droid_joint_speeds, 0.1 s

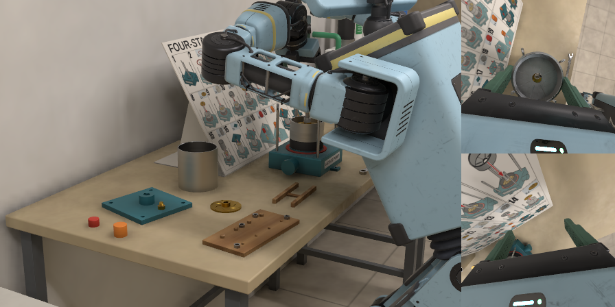R joints 139 56 -93 69 -84 108 -147, 554 -476 262, -1 0 -100, -35 -94 0, 101. L joints 128 3 -77 100 -83 70 11, 378 -169 258, 1 -52 -85, -100 -2 0, 94. Torso joints 392. Base. Camera -400 1586 638, 48 -83 -30, -87 -50 0

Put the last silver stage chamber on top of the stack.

[0.00, 0.01, 0.00, 0.00, 0.00, 0.00, -0.01, 0.08, 0.02, -0.07, 0.00, -0.02, -0.02, -0.01, 0.05, 0.23, 0.000, 0.000, 0.000, 0.00]
